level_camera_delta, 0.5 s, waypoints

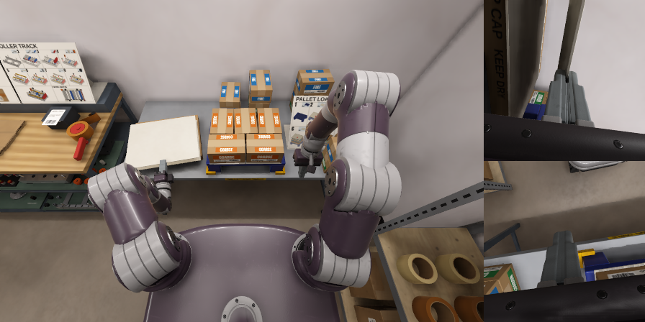R 244 710 381, -1 99 -17, -100 -1 0, 0. L -384 826 501, -19 1 98, -1 -100 1, 2. Base. Head 0 58. Camera 943, 0 85 53, 100 0 0

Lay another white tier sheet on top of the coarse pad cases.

R500500500500500500500 L542395499501503501498 B500500500 E499500
